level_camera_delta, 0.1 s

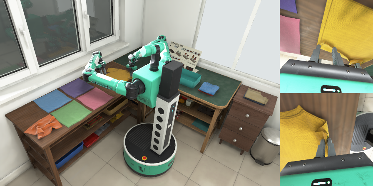R -31 1159 1882, 0 100 0, 86 0 -50, 9. L -314 1090 1771, 30 94 -17, 49 0 87, 35. Base. Camera 1963, 3 60 80, 100 -5 0

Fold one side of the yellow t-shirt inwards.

R502499498500500500509 L500500500 B500500500
